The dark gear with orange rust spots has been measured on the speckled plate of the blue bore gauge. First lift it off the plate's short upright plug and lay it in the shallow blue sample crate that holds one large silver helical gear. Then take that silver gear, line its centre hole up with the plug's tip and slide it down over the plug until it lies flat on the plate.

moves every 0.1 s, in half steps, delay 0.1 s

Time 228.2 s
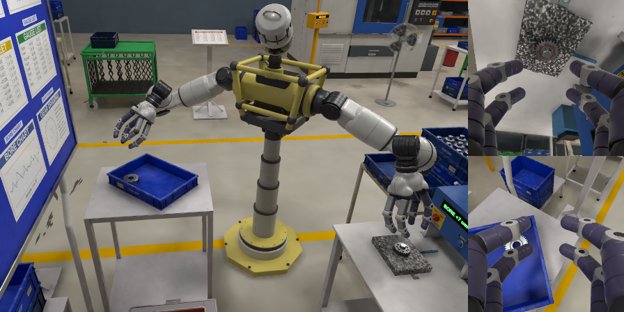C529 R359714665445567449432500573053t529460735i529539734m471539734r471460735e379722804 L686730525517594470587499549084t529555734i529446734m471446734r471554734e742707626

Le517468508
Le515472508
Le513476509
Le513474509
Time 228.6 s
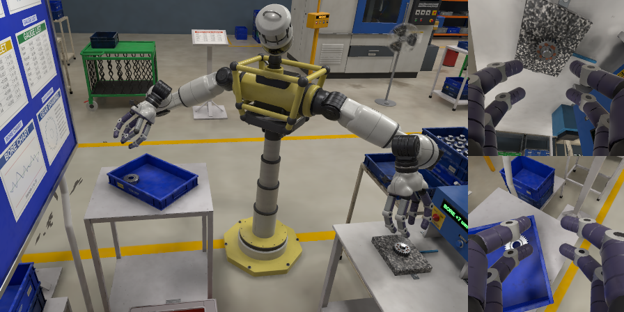C529 R359714665446566449432500573053t529460735i529539734m471539734r471460735e379722804 L686730525517594470587499549084t529555734i529446734m471446734r471554734e745701627

hold
hold
hold
hold
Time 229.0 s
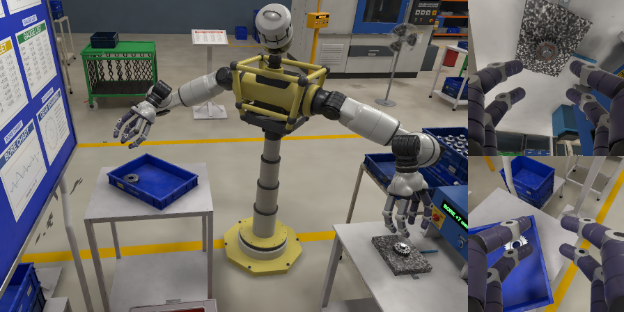C529 R359714665445567449432500573053t529460735i529539734m471539734r471460735e379722804 L686730525517594470587499548084t529555734i529446734m471446734r471554734e746698628

L503514494493500496500e506506514
L507532490484500491500e510518528
L509544490477500487500e512530541
L511546491471500484500e512536549
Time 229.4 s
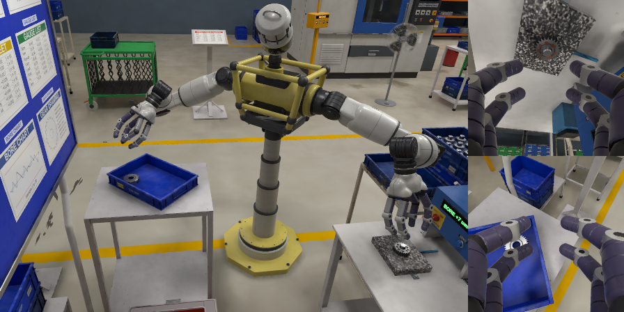C529 R359714665445567449432500573053t529460735i529539734m471539734r471460735e379722804 L687734523521591464587499549084t529555734i529446734m471446734r471554734e748701632

L508548494468500484500e512536555
L504548496470502486500e511532553
L501548499480502490500e509522541
L501548501488502495500e504518531
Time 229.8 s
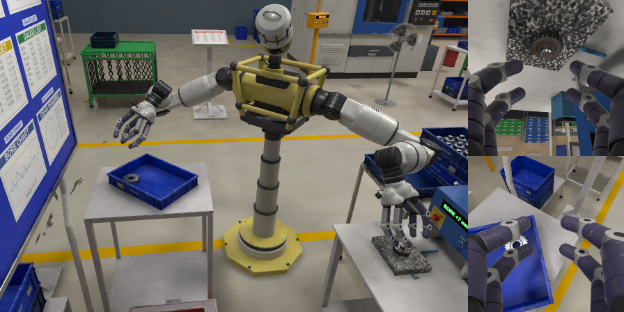C529 R359714665445567449432500573053t529460735i529539734m471539734r471460735e379722804 L689742521530580448587499549084t529555734i529446734m471446734r471554734e750705640

L499542501e504514522
L499534501
L501528501
L501520501
